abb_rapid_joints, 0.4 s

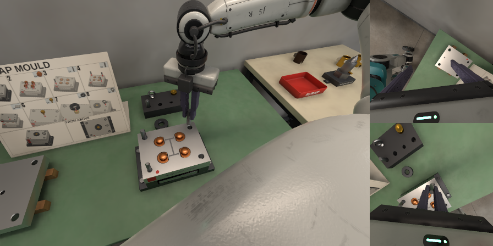R joints 120 54 -121 116 -78 77 114, 410 -249 155, 1 0 -100, -84 -54 -1, 15. L joints 150 65 -133 115 115 -93 -27, 370 330 271, 0 0 -100, 93 36 0, 128. Torso joints 362. Base. Head -34 50. Camera 133 -43 526, 53 -36 -77, -56 -83 0
T_ROB_R: MoveAbsJ [119.7,53.8,-120.9,115.9,-77.7,76.8,113.7], vmax, fine, tool0;
T_ROB_R: g_MoveTo 14.9;
T_ROB_L: MoveAbsJ [149.6,65.3,-132.6,115.2,115.2,-93.2,-26.9], vmax, fine, tool0;
T_ROB_L: g_MoveTo 128.0;
Set_torso [362.3];
Set_base [0.0,0.0,0.0];
Set_head [-34.3,50.4];

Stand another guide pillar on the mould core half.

T_ROB_R: MoveAbsJ [119.6,53.9,-120.7,115.9,-77.1,77.3,113.2], vmax, fine, tool0;
T_ROB_R: g_MoveTo 0.0;
Set_head [-34.2,50.4];
